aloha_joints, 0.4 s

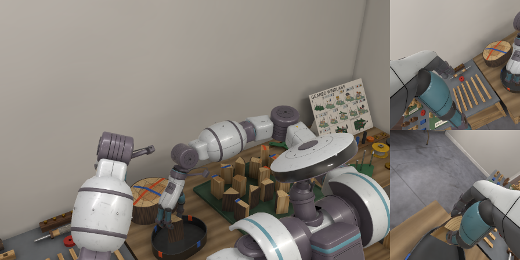R joints 123 14 -94 104 110 -56 -26, 521 234 208, 2 -7 -100, -35 93 -7, 38, tips 22 29 153, 30 86 155, 5 89 155. L joints 107 94 -31 122 100 -101 31, 433 477 515, 0 0 -100, -100 0 0, 119, tips 21 14 152, 30 -130 154, 6 -130 154. Torso joints 459. Base. Camera -606 812 1368, 73 -44 -52, -52 -85 -1
[1.866, 1.635, -0.534, 2.135, 1.744, -1.755, 0.540, 1.00, 0.021, 0.014, 0.152, 0.030, -0.130, 0.154, 0.006, -0.130, 0.154, 2.138, 0.243, -1.633, 1.808, 1.927, -0.985, -0.456, 0.32, 0.022, 0.029, 0.153, 0.030, 0.086, 0.155, 0.005, 0.089, 0.155, 0.459, 0.000, 0.000, 0.000]

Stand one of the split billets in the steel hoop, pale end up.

[1.866, 1.635, -0.535, 2.135, 1.744, -1.755, 0.540, 1.00, 0.021, 0.014, 0.152, 0.030, -0.130, 0.154, 0.006, -0.130, 0.154, 2.109, 0.242, -1.649, 1.806, 1.896, -0.969, -0.461, 0.20, 0.022, 0.045, 0.150, 0.030, 0.078, 0.152, 0.006, 0.080, 0.152, 0.459, 0.000, 0.000, 0.000]
